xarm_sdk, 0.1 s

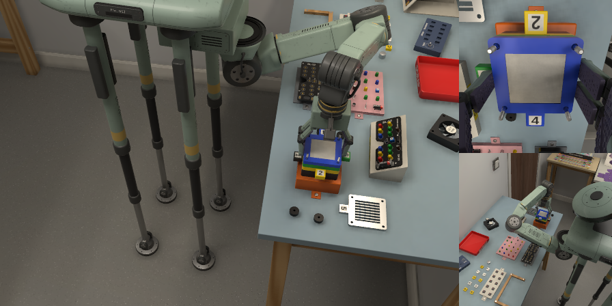R 488 -267 106, 0 0 -100, -100 -6 0, 89. Base. Camera 443 -1081 1025, -15 63 -77, 98 22 0
arm.set_servo_cartesian([487.9, -266.9, 106.1, -179.8, -0.2, -86.8])
arm.set_gripper_position(632)
base.move(0.0, 0.0, 0.0)

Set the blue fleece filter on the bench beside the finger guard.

arm.set_servo_cartesian([487.9, -266.9, 108.1, -179.8, -0.2, -86.8])
arm.set_gripper_position(572)
base.move(-0.1, -0.2, 0.0)
